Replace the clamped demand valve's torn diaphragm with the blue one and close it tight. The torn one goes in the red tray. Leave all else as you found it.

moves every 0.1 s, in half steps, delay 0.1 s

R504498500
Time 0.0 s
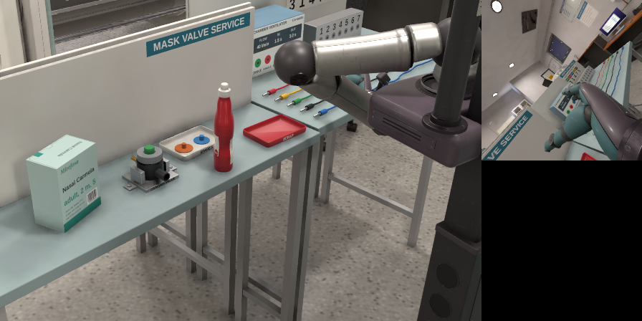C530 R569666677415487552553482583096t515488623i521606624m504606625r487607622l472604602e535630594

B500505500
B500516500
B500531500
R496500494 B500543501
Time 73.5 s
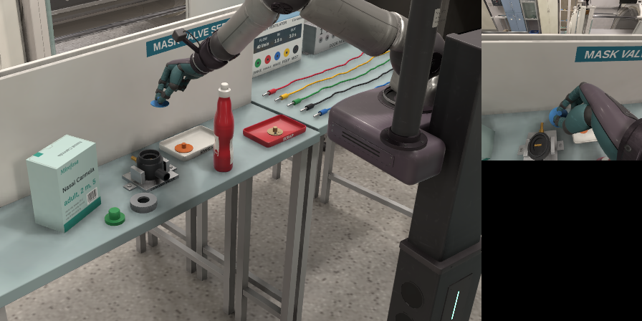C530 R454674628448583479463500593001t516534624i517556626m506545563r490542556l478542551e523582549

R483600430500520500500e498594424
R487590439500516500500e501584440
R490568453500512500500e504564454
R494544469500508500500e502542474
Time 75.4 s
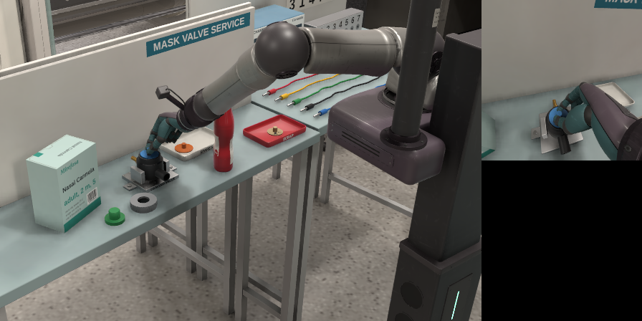C530 R449698615445583486476500597001t516534624i517556626m506545563r490542556l478542551e523602536

hold
R504504500t501512496i502487495r500501500
Rt500504499i500496499r500501500
Rt500499500i500501500r500499500
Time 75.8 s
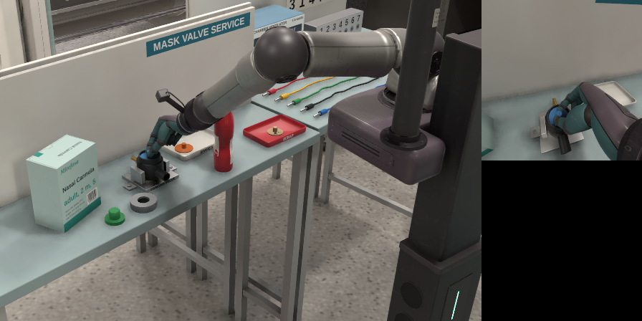C530 R449700615445583486476500597002t516534624i517556626m506545563r490543556l478542551e522604536

Rt500497500i499503500r500499500
Rt501495500i500505500
Rt500494500i499508499m500498504r500499504l500499504
Rt499497500i499506499m500499504l500499503
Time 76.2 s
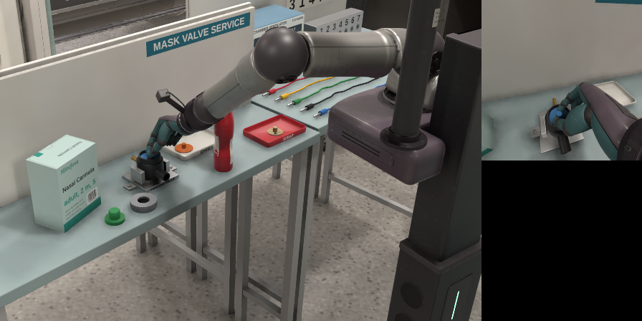C530 R449700615445583486476500597009t517529624i516562626m506545563r490541557l478541551e522604536

Rt499500500i499503500m500499507r500499507l501498505
Rt499499500i499503500m500500504l500500503
R502496500i499503500m500500502r500500504l500501503
R502494500i499503500m500500502r500500502l500500502
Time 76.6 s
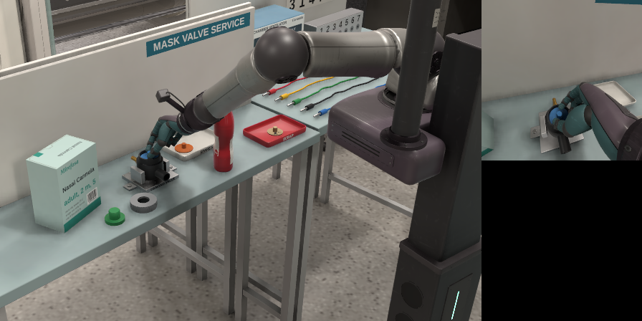C530 R449699615445583486476500597011t516528624i515565625m507544569r490540564l478540557e522604536

Ri499503500m500500502r500500502
Ri499503500m500500502
Ri500502500m500500502l501500501
Rm500500502
Ri500502501m500500502
Rm500500502l500499501
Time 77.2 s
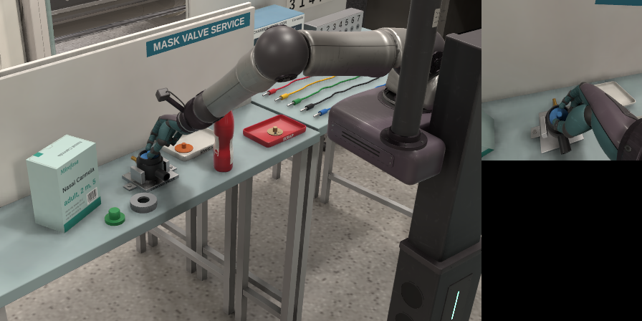C530 R449699615445583486476500597013t515527624i515567625m507543573r490540566l479540559e522603536

R502496500
R502494500
R502484500i500501500
R504472500
R503462492i500499500
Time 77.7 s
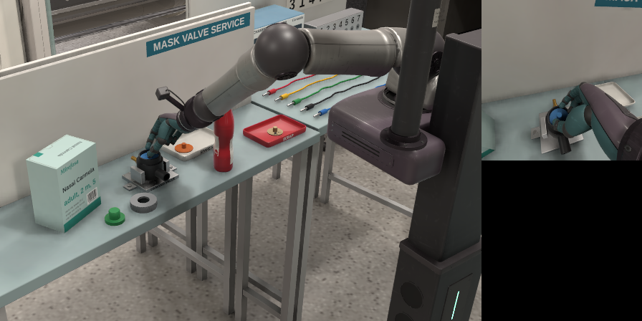C530 R449697615445583487476500597014t515527624i515568626m507543574r490540566l478539559e523601536

R500460476500498500500i500498500
R494470447500494500500t500494500i500505500
R491486415500488502500e532492454
R487502391500484502500e539512437
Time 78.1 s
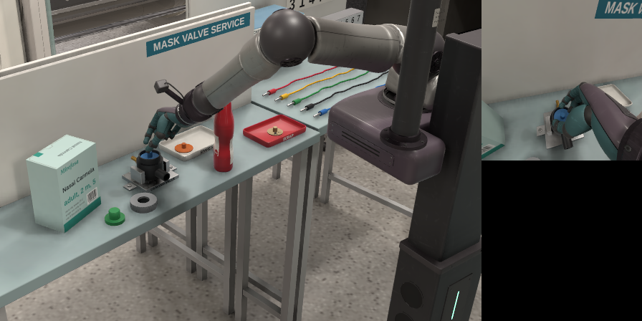C530 R448692608446583485473500596019t515523624i515571626m507544574r490540566l478539559e526595534

R486516376500482502500
R484526374500482502500t500499500
R485538378500482502500
R487544389500484500500
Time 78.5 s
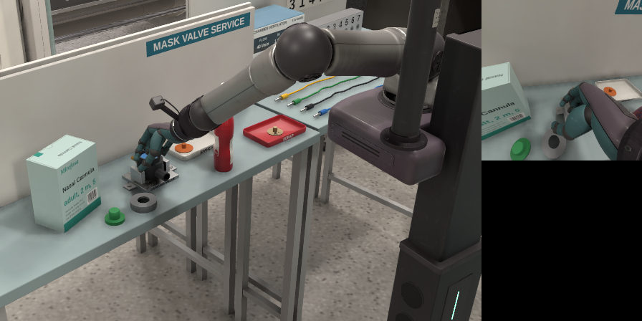C530 R445696587447582479464500593022t515521624i515573626m507544574r490540566l478539559e533600523

R490544403500484500500
R492536425500488500500
R496524454
R498512476
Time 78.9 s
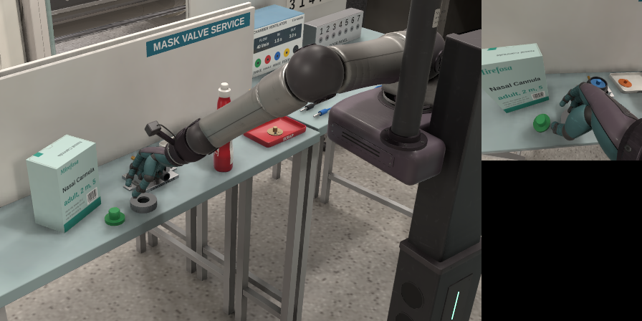C530 R444702573449582476457500590022t515521624i515573626m507544574r490540566l478539559e537606517

R501504490498498502500
hold
hold
R502498500500500500500
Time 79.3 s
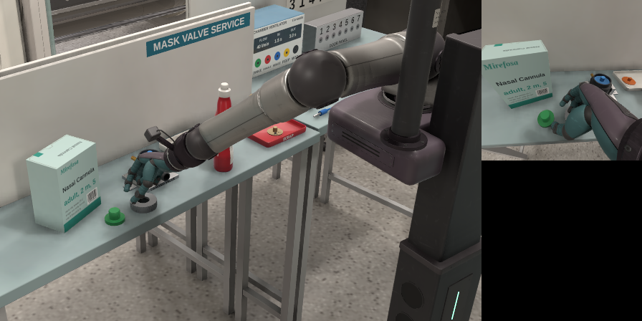C530 R444703572448582475456500590022t515521624i515573626m507544574r490540566l478539559e537607516

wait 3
R500500500
R496504498
R486512495
R477520490
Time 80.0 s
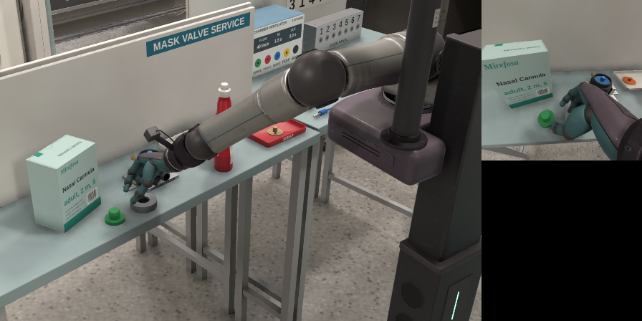C530 R443703571448582475456500590022t515521624i515573626m507544574r490540566l478539559e537608517

R467528483
R463532483
R469532486
R477530488
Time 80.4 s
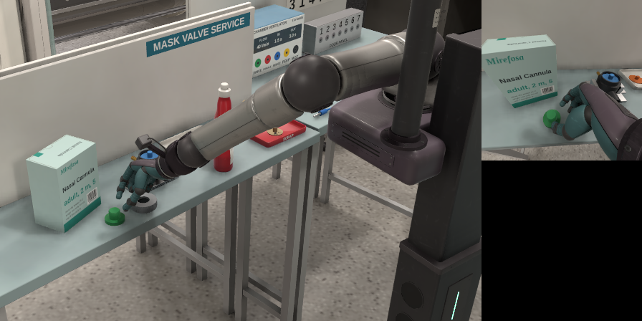C530 R437708569448582475456500590022t515521624i515573626m507544574r490540566l478539559e534612519

R487524493
R492518495
hold
R500504498
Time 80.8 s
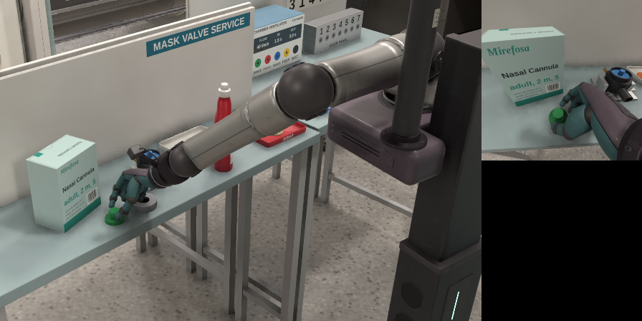C530 R435712568448582475456500590022t515521624i515573626m507544574r490540566l478539559e533615520

hold
hold
Rt500505500i500494500
hold
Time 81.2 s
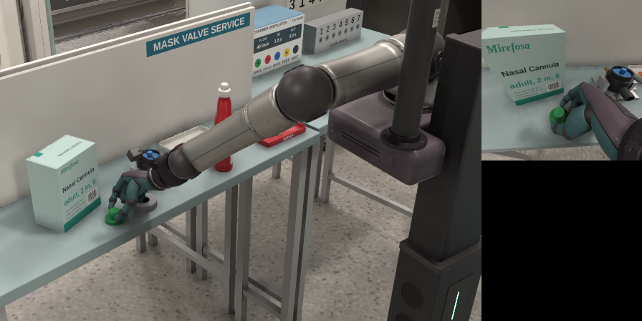C530 R434713567448582475456500590021t515522624i515572626m507544574r490540566l478539559e533616520

Rt500505500i500494500
Rt500504500i500494500
Rt500504500i500494500
Rt499504500i500493500
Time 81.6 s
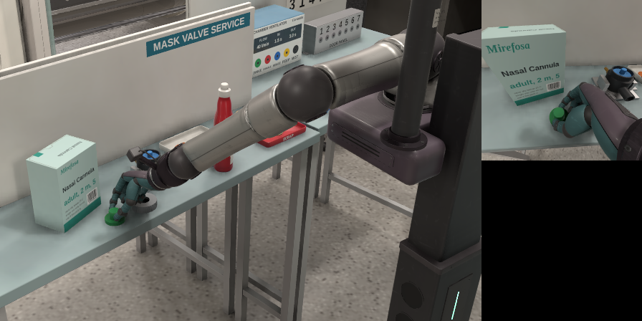C530 R434713567448582475456500590012t515527625i515565626m507544574r490540566l478539559e533616520

Rt500504499i501494498
Rt501511497i502489496m500500497r500500498l501500498
Rt502518495i503484494r500500497
Rt502518494m500500497l501501497
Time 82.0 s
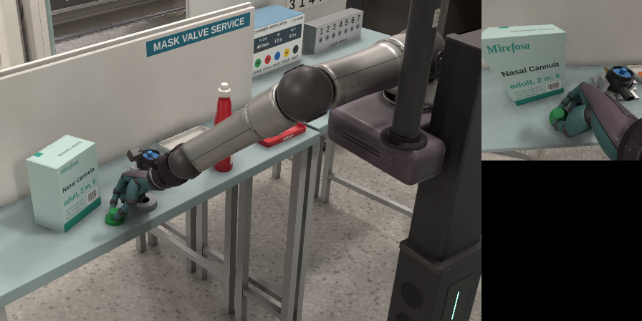C530 R434713567448582475456500590011t515528624i516563625m507544572r490540564l479539558e533616520

Rt501518494i502483494m500500497r500500497
Rm500500497r500500497l501500498
Rt502517495m500500497l500500498
Rm500500497r500500497l500500498
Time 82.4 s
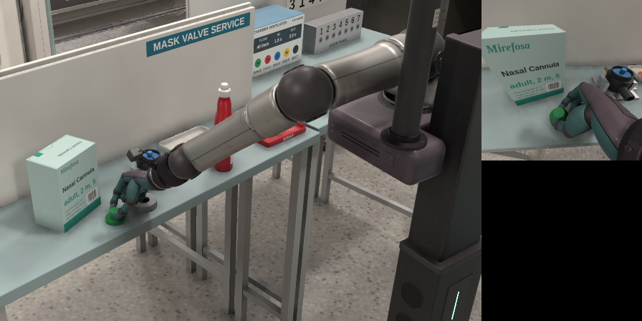C530 R434713567448582475456500590010t515528624i515563625m507544569r490540561l479540555e533616520

hold
Rm500500497r500501497l500501498
hold
Rm500500497r500501498l500501498
R502494500
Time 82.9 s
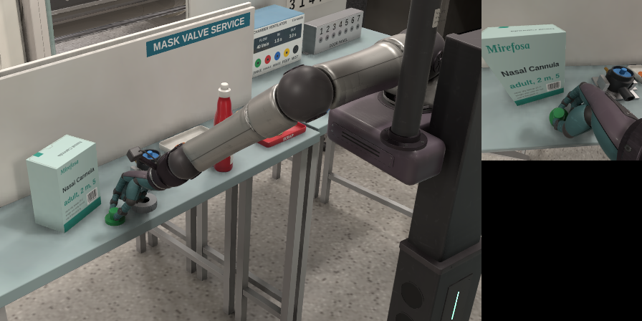C530 R434713567448582475456500590010t516528624i515563625m507544565r490541558l478541552e533616520

R502484500
R502472500m499501499r500501499l500501499
R504458506
R507450517500502500500
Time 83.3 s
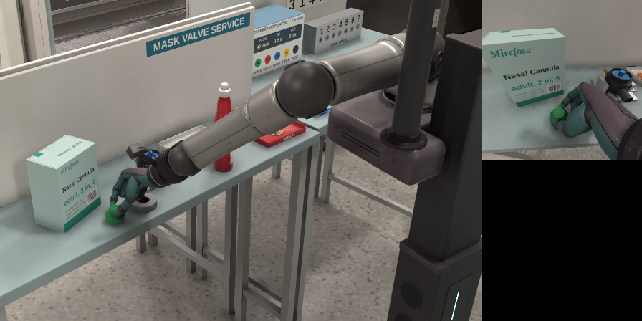C530 R434709567448582475456500590011t516528624i515563625m506545563r490542556l478542551e533612520

R515442539500506500500t501518495r499501499
R523438564500510500500
R529436587500512498500e490438527
R534436601500514498500e487440533
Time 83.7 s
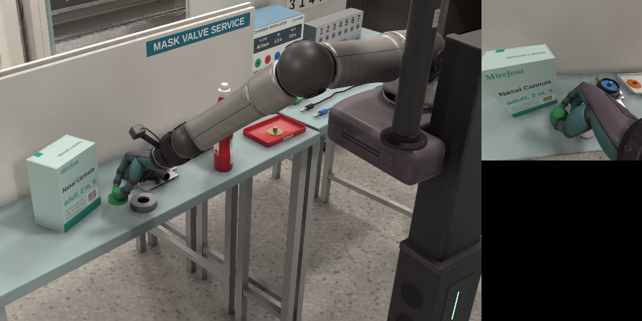C530 R437700576447582477460500592011t515528624i515563625m506545563r490543556l478542551e532602523

R538442607500514498500e485446537
R539452611500516500500e483454541
R539468613500516500500
R539484615500516500500
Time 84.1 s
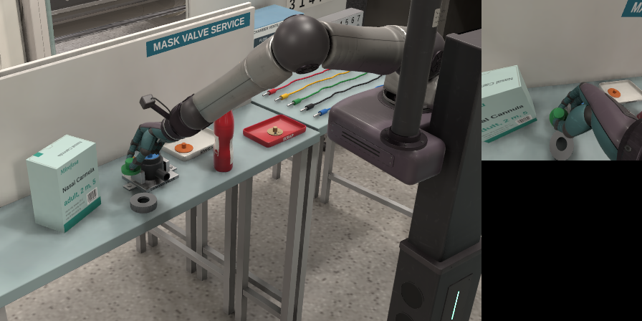C530 R443691595446582482468500595011t515528624i515563625m506545563r490543556l478542551e529594529

R537496611500514500500
R535500597502512500500
R526502574502510500500
R518500548
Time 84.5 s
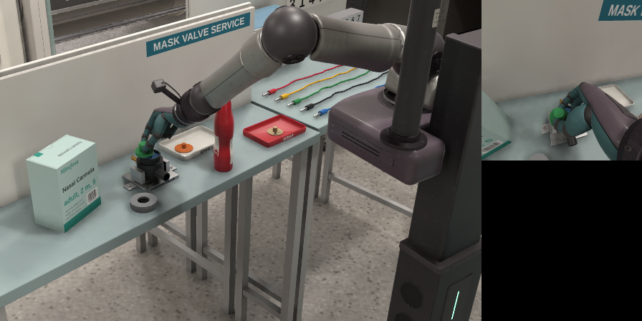C530 R448691611445582486475500597011t515528624i515563625m506545563r490543556l478542551e525594536

R512500527
R507498511500502500500
hold
hold
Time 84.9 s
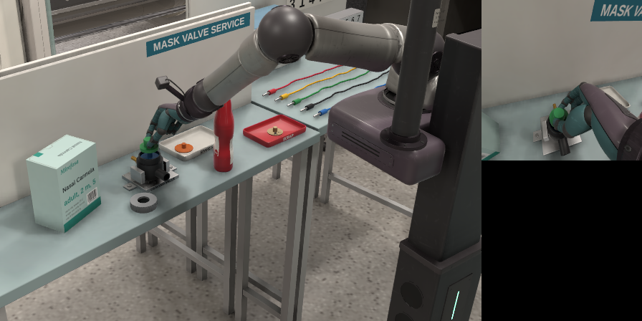C530 R449691615445583487477500597011t515528624i515563625m506545563r490543556l478542551e524595538

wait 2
R502502500
R502506498
R502512498
R502516498
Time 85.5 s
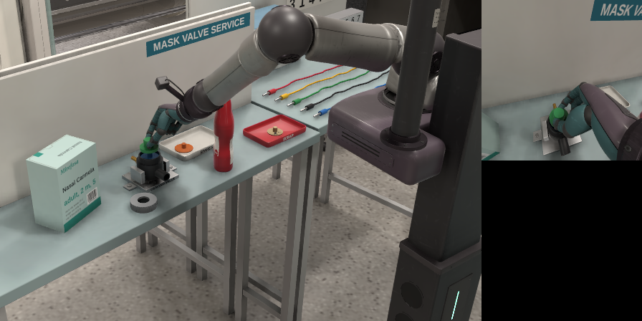C530 R449692615445583487477500597011t515528624i515563625m506545563r490543556l478542551e524596537

R504516500
R504516500e496524496
R504514500e499522492
R502514500e499524492
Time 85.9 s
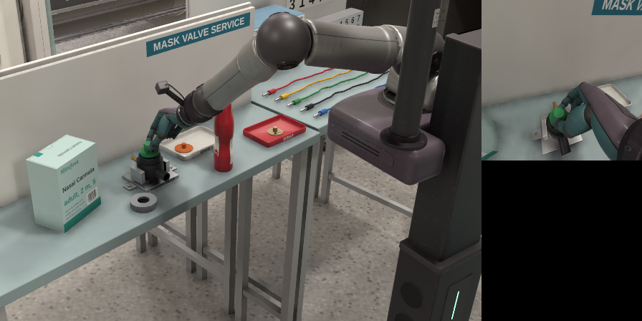C530 R449695615445583487477500597011t515528624i515563625m506545563r490543556l478542551e523599537

R502512498e498516496
R502510500e498512498
hold
hold
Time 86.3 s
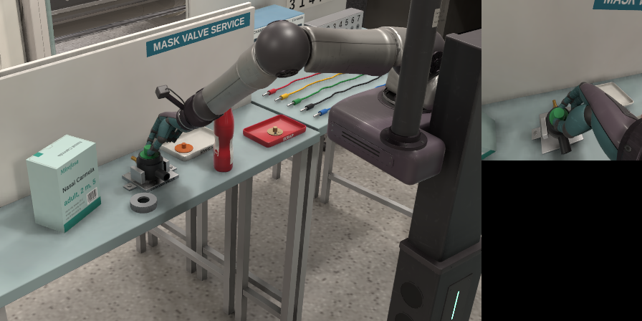C530 R449697615445583487477500597011t515528624i515563625m506545563r490543556l478542551e523601536

hold
Rt501509498i501491498
Rt499500500i500499500
Rt500498500i500502500
Rt500496500i500504500
Rt500494500i500508500m500500502r500499502l500499501
Rt500494500m500497504r501497503l501497503
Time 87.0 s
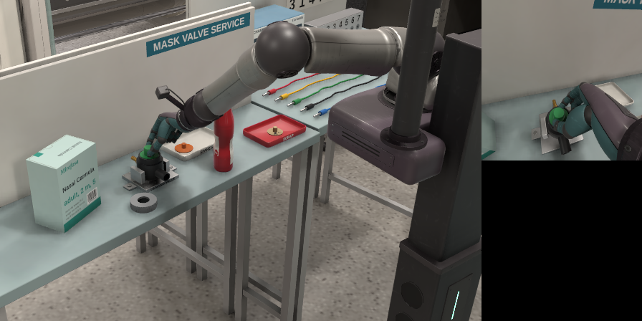C530 R449697615445583487477500597016t515525624i515567626m506545563r490543556l478542551e523602536

Rt500498500m500498508r500498506l500499504
Ri500501500m500499507r500499504l500499503
Rm500501506l500501504
Rr500500502l501499504
